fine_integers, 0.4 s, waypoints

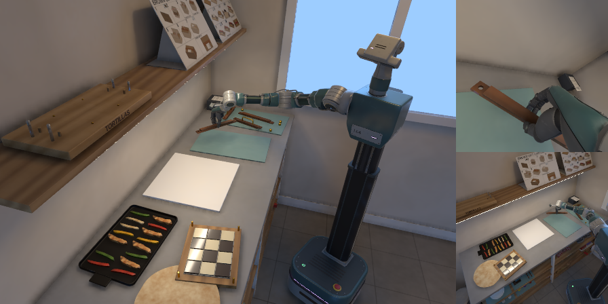R 209 -790 122, 1 1 -100, -25 -97 -1, 19, tips 15 30 124, 23 63 126, 7 64 125, -10 43 56, -22 42 51. Base. Camera 1436 390 1009, -63 -56 -53, -68 73 3
20882,-79018,12170,-31067,3878,-86,1853,1534,2979,12422,2347,6306,12566,650,6359,12493,-995,4328,5569,-2164,4152,5131,0,0,0

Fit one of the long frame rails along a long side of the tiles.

21050,-79048,12180,-31073,3879,-69,403,1734,5179,11722,2163,5015,12154,593,5389,12111,-1009,4360,5543,-2122,4150,5134,8530,4270,2467
